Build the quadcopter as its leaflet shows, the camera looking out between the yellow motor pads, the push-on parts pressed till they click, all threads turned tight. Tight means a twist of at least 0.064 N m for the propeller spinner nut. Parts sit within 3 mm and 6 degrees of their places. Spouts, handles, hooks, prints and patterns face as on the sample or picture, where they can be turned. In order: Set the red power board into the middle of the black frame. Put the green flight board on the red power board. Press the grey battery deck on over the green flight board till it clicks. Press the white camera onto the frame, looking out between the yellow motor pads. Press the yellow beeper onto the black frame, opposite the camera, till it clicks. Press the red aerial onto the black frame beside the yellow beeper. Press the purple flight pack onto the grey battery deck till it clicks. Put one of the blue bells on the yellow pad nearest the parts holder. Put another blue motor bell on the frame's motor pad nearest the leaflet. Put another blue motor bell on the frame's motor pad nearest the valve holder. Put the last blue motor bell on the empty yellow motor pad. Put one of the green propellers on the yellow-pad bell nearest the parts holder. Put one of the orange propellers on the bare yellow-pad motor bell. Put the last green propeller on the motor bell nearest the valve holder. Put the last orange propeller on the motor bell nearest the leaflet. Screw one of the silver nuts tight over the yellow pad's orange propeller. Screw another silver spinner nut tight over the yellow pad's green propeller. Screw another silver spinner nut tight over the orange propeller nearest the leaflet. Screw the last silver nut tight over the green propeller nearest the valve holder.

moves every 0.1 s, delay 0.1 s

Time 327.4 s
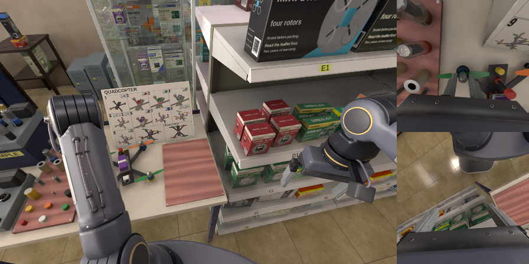C545 R568602301500600500403500522110e582538224 L384663371500600500596500527025e432562325

hold
hold
hold
hold
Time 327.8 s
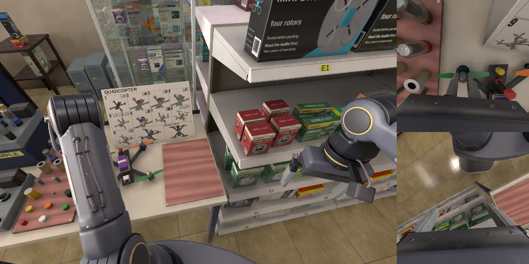C545 R568602301500600500403500522110e582538224 L385663372500600500596500527018e431562325

hold
L500499499501523500500
L500499499501546500500
L500499499500556500500
L500499499500558500500
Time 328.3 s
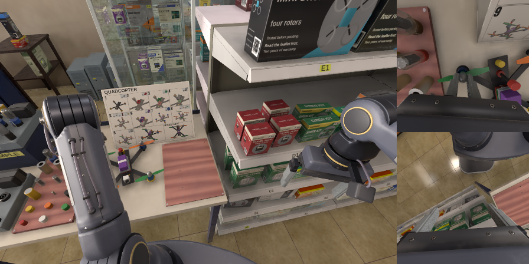C545 R568602301500600500403500522110e582538224 L385663372500600500599500485018e428561322

L500499499500557500500
L500499499500557500500
L501499499500556500500
L501499499500557500500
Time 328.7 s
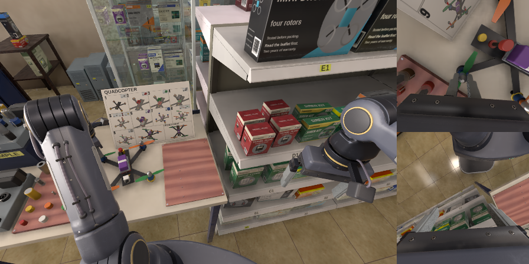C545 R568602301500600500403500522110e582538224 L385663372500600500555500416018e423560319

L501499499500556500500
L501499499500557500500
L501499499500557500500
L501499499500557500500
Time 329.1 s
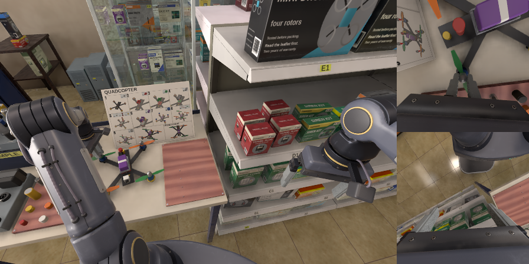C545 R568602301500600500403500522110e582538224 L385663372500600500475500403018e418560315

L501499499500557500500
L500499498500556500500
L500499498500557500500
L500499498500558500500e486504491
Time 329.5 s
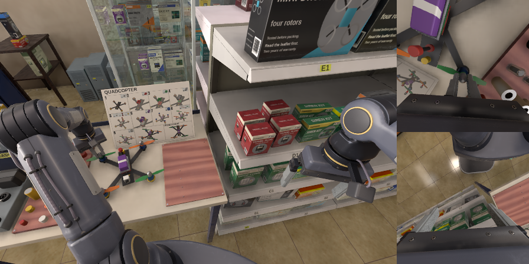C545 R568602301500600500403500522110e582538224 L385663372500600500412500453018e414561312

L501499499500557500500
L501499499500556500500
L501499499500557500500
L500499499500557500500
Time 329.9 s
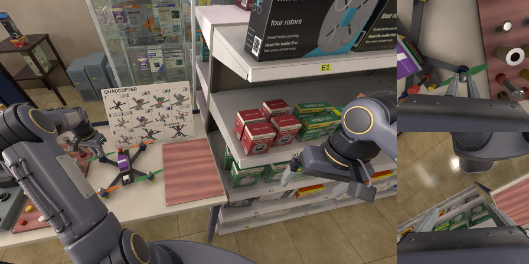C545 R568601301500600500403500522110e583538224 L385662372500600500410500543018e409562309

L500499499500557500500
L500499499500557500500
L500499499500556500500
L500499499500556500500
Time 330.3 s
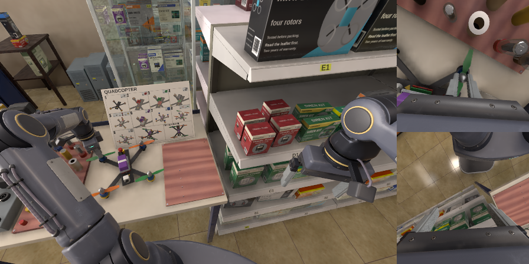C545 R568601301500600500403500522110e582538224 L385663372500600500460500592018e405564307

L500499499500558500500
L500499499500556500500
L500499499500557500500
L500499499500553500510
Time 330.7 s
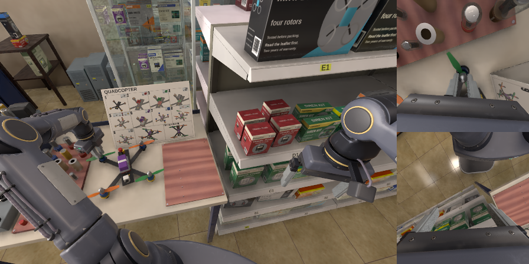C545 R568601301500600500403500522110e582538224 L385663372500600500542500591018e401566305

L500499499501533500507
L500499499501512500500
hold
L501499499500500500500
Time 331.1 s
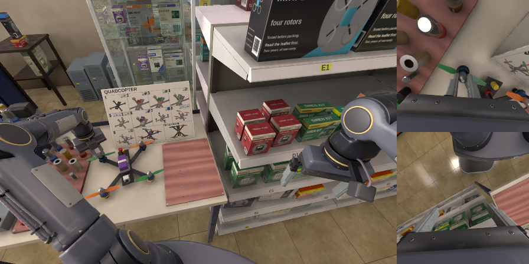C545 R568601301500600500403500522110e582538224 L384663372500600500574500567025e400567304

hold
L501499499
hold
hold
L501499499500477500500
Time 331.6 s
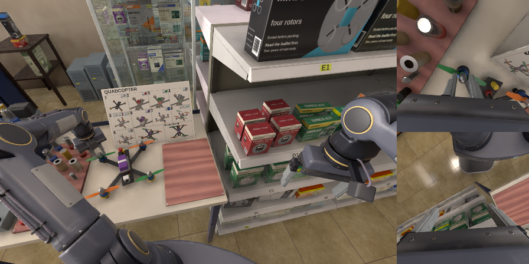C545 R568601301500600500403500522110e583538224 L385663372500600500574500567025e400567304

L501499499500454500500
L500498499500444500500
L500498498500442500500
L500498499500442500500e507496504
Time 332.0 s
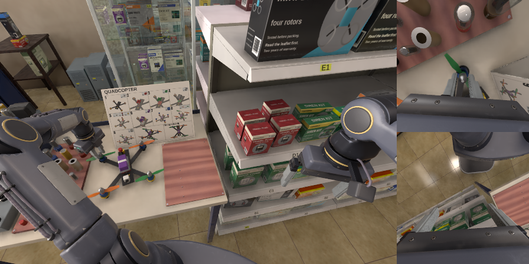C545 R568601301500600500403500522110e583538224 L385663372500600500510500599025e403565306

L501499499500443500500
L501500499500444500500
L501499499500443500500
L500499499500442500500
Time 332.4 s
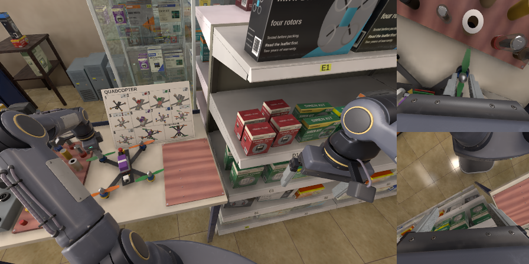C545 R568601301500600500403500522110e583538224 L385663372500600500433500574025e407563308

L500499499500443500500
L500499499500444500500
L501498499500442500500
L501498499500443500500
